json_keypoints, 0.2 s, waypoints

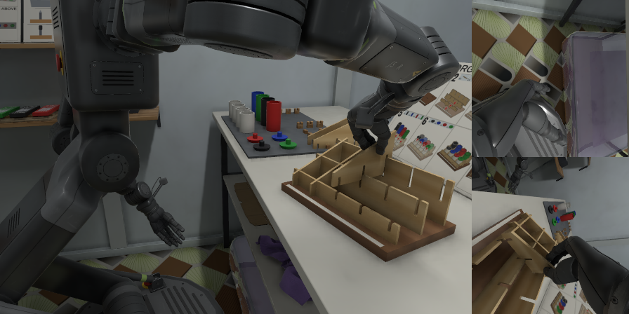R 410 -421 888, 52 3 -86, 1 100 4, 0, tips 15 39 124, 24 54 125, 6 54 126, -10 43 56, -22 42 51. L 218 192 410, 46 -74 -48, -18 -61 77, 96, tips 15 12 123, 21 -106 124, 4 -106 125, -13 -107 122, -28 -104 102. Base. Camera -132 -796 1091, 48 81 -34, 86 -51 -1
{"right": {"points": [347.8, -424.4, 990.8, 409.6, -430.8, 887.6, 409.9, -410.8, 888.5], "thumb": [15.1, 38.9, 124.1], "index": [23.6, 54.1, 125.3], "middle": [6.2, 53.5, 125.8], "ring": [-9.9, 42.7, 55.8], "little": [-21.9, 41.9, 50.9]}, "left": {"points": [163.1, 281.5, 468.0, 207.7, 156.7, 454.6, 228.9, 227.7, 365.4], "thumb": [15.1, 12.0, 123.1], "index": [21.1, -105.7, 124.2], "middle": [4.0, -106.2, 125.3], "ring": [-12.5, -106.9, 121.5], "little": [-28.1, -104.4, 102.2]}, "base": [0.0, 0.0, 0.000]}

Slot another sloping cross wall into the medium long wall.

{"right": {"points": [347.9, -424.9, 989.2, 409.5, -431.1, 886.0, 409.8, -411.1, 886.8], "thumb": [16.1, 54.9, 118.1], "index": [21.8, 46.0, 122.1], "middle": [5.6, 45.5, 122.1], "ring": [-10.0, 42.9, 55.7], "little": [-21.2, 41.1, 51.4]}, "left": {"points": [163.1, 281.6, 467.9, 207.7, 156.7, 454.7, 228.9, 227.6, 365.3], "thumb": [15.0, 11.9, 123.1], "index": [21.1, -105.6, 124.3]}, "base": [0.1, 0.2, 0.000]}
